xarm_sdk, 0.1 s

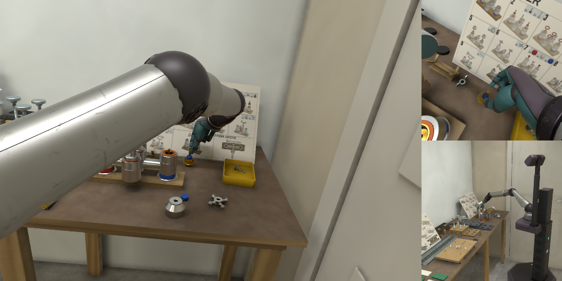R 777 -32 71, -10 30 -95, 91 42 4, 19, tips 15 23 124, 15 70 125, 7 44 74, -10 40 66, -21 39 59. Base. Camera 35 -284 407, 90 23 -36, 29 -95 12
arm.set_servo_cartesian([776.9, -31.8, 71.1, 177.6, -18.1, 115.8])
arm.set_gripper_position(167)
arm.move_thumb(15.1, 23.1, 124.0)
arm.move_index(15.3, 70.3, 125.1)
arm.move_middle(6.6, 43.6, 73.9)
arm.move_ring(-9.8, 40.1, 65.7)
arm.move_little(-21.0, 39.1, 59.3)
base.move(0.0, 0.0, 0.0)

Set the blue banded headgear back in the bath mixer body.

arm.set_servo_cartesian([775.6, -28.7, 47.2, 177.5, -18.0, 115.8])
arm.set_gripper_position(168)
arm.move_thumb(15.1, 22.1, 124.0)
arm.move_index(15.3, 71.3, 125.1)
arm.move_middle(6.5, 43.6, 73.4)
arm.move_ring(-9.9, 40.6, 65.2)
arm.move_little(-20.6, 39.1, 59.7)
